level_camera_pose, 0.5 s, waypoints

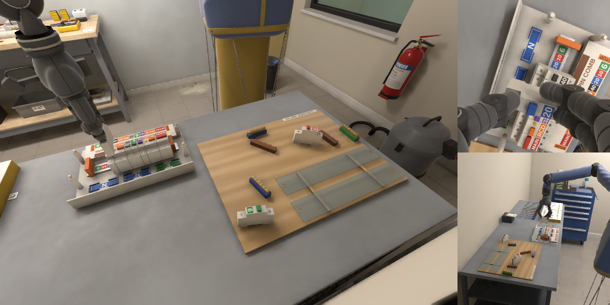R -332 301 387, -1 100 1, -64 -1 77, 29, tips 0 -27 176, 15 16 175, -15 33 179. Base. Camera 1337, -2 71 70, 100 3 0
R417575347499600501436499577029t500500500i500500500m500500500 B500500500

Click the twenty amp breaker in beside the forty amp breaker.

R404582351498600501442498581014t500511496m500479494
